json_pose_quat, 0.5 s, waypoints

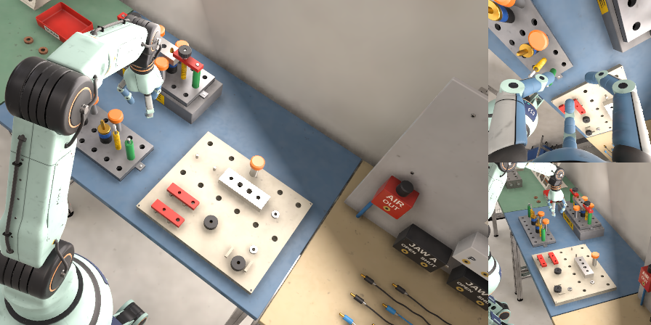R 456 144 183, 0 1 -100, 46 -89 -1, 55, tips 0 -35 146, 31 18 146, -31 18 146. Base. Camera -61 -377 1149, 48 18 -86, 57 -81 16
{"arm": {"position": [0.456, 0.144, 0.183], "rotation": [0.004, -0.971, -0.239, 0.000], "gripper": 0.055, "thumb": [0.000, -0.035, 0.146], "index": [0.031, 0.018, 0.146], "middle": [-0.031, 0.018, 0.146]}, "base": [0.000, 0.000, 0.000]}

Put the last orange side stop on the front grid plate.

{"arm": {"position": [0.514, -0.021, 0.199], "rotation": [0.001, -0.999, 0.042, 0.002], "middle": [-0.032, 0.018, 0.146]}}
